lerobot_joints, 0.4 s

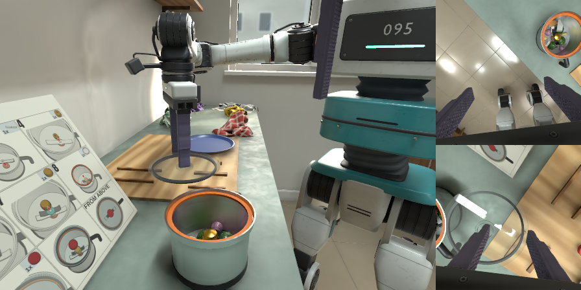R joints 73 58 -68 102 83 -100 69, 459 -317 128, 0 -1 -100, -47 -88 1, 67. L joints 109 16 -84 80 -74 104 -112, 465 45 301, 0 0 -100, 0 -100 0, 128. Torso joints 378. Base. Camera 786 82 334, -71 -62 -33, -66 75 1
{"right_j1.pos": 73.5, "right_j2.pos": 58.2, "right_j3.pos": -67.8, "right_j4.pos": 101.7, "right_j5.pos": 82.9, "right_j6.pos": -100.0, "right_j7.pos": 69.3, "right_grip.pos": 52, "left_j1.pos": 109.0, "left_j2.pos": 15.6, "left_j3.pos": -83.9, "left_j4.pos": 80.2, "left_j5.pos": -73.6, "left_j6.pos": 103.8, "left_j7.pos": -112.4, "left_grip.pos": 100, "t1.pos": 378.0, "forward.pos": 0.0, "left.pos": 0.0, "turn_left.pos": 0.0}

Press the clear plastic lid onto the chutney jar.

{"right_j1.pos": 77.7, "right_j2.pos": 39.3, "right_j3.pos": -71.2, "right_j4.pos": 90.3, "right_j5.pos": 80.2, "right_j6.pos": -101.0, "right_j7.pos": 76.6, "right_grip.pos": 44, "left_j1.pos": 109.0, "left_j2.pos": 15.6, "left_j3.pos": -83.8, "left_j4.pos": 80.1, "left_j5.pos": -73.5, "left_j6.pos": 103.8, "left_j7.pos": -112.5, "left_grip.pos": 100, "t1.pos": 377.8, "forward.pos": 0.1, "left.pos": 0.0, "turn_left.pos": 0.0}
